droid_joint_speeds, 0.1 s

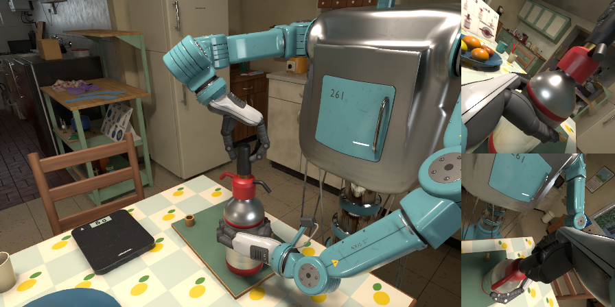R joints 90 18 -82 73 120 -87 -78, 449 -33 319, 0 0 -100, -68 73 0, 28, tips 15 23 124, 24 66 125, 6 66 125. L joints 62 18 -113 54 29 47 119, 447 -40 133, -48 -86 -17, -87 48 0, 88, tips 15 6 124, 21 -98 125, 4 -97 126. Torso joints 365. Base. Camera 814 421 594, -53 -73 -42, -80 59 -2

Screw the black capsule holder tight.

[-0.03, 0.15, 0.01, 0.22, -0.04, 0.24, 0.33, 0.92, 0.012, 0.112, -0.054, -0.005, -0.057, -0.020, -0.005, -0.054, -0.025, 0.00, 0.00, 0.00, 0.01, 0.00, -0.01, -0.01, 0.23, 0.000, 0.000, 0.000, 0.000, 0.000, 0.000, 0.000, 0.000, 0.000, 0.000, 0.000, 0.000, 0.00]
